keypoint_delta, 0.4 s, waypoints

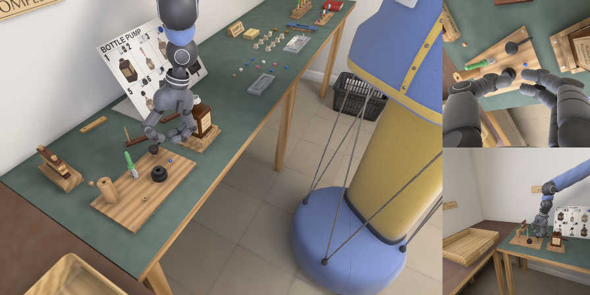R -178 543 602, -28 95 -14, 83 32 46, 14, tips 0 -19 158, 15 17 160, -15 17 160. Base. Camera 651, -2 69 72, 100 3 0

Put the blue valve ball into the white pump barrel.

R491560494515508516514501500t500500500i500500500m500500500 B500500500
